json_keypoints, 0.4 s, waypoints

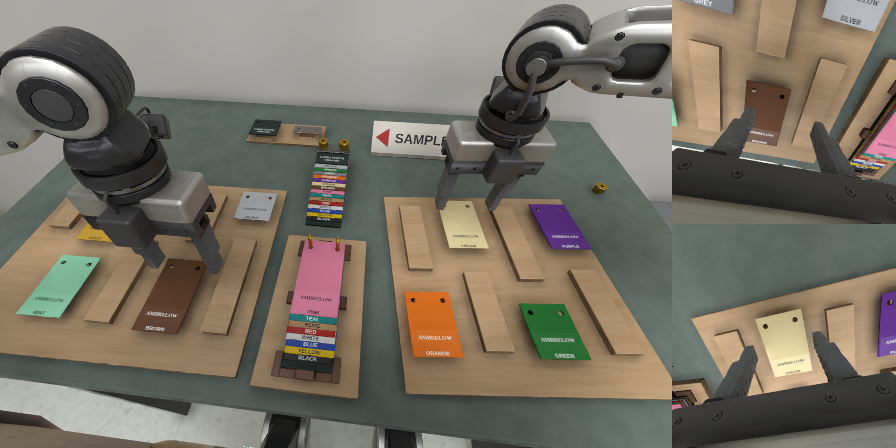R 434 -155 52, 0 0 -100, 8 -100 0, 66. L 283 215 65, -9 -1 -100, 1 -100 0, 66. Base. Head 6 52. Camera 115 8 374, 62 7 -78, 11 -99 0
{"right": {"points": [433.5, -155.3, 172.1, 430.4, -112.2, 52.1, 437.7, -198.2, 52.1]}, "left": {"points": [292.9, 216.0, 184.3, 282.9, 172.2, 65.0, 282.3, 258.5, 64.6]}, "base": [0.0, 0.0, 0.000], "head": [0.108, 0.901]}

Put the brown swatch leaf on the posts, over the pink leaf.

{"right": {"points": [433.5, -155.1, 172.3, 430.4, -112.1, 52.3, 437.7, -198.0, 52.3]}, "left": {"points": [288.5, 241.8, 172.5, 277.5, 198.5, 53.1, 276.5, 284.7, 53.0]}}
